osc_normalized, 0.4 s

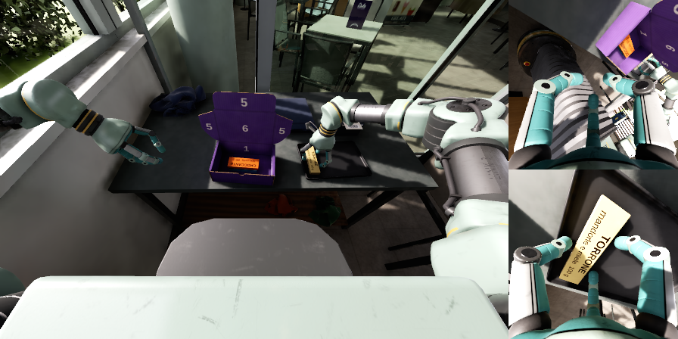R 572 -266 823, 0 0 -100, 1 -100 0, 72, tips 0 -44 147, 38 22 146, -38 22 147. L 432 302 999, 4 -57 -82, 93 -27 24, 35, tips 0 25 147, 22 -13 146, -22 -13 147. Base. Camera 99 1 1401, 58 0 -82, 0 -100 0

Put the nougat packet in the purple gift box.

[0.001, -0.001, -0.011, 0.000, 0.000, 0.000, 0.20, 0.000, 0.042, 0.000, -0.032, -0.016, 0.000, 0.034, -0.021, 0.001, 0.000, 0.000, 0.000, 0.000, 0.000, 0.000, 0.50, 0.000, 0.000, 0.000, 0.000, 0.000, 0.000, 0.000, 0.000, 0.000, 0.000, 0.000, 0.000]
